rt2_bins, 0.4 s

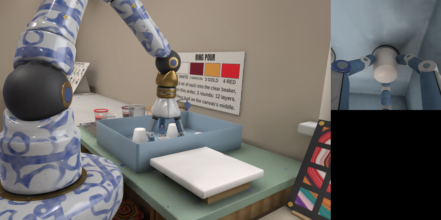R 419 109 40, -1 1 -100, -42 -91 -1, 42, tips 0 -30 146, 26 15 147, -24 14 146. Base. Camera -19 -511 290, 57 80 -18, 82 -57 4

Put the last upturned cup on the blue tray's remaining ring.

0 128 128 125 128 128 128 173 128 121 130 135 133 130 122 131 130 128 128 128
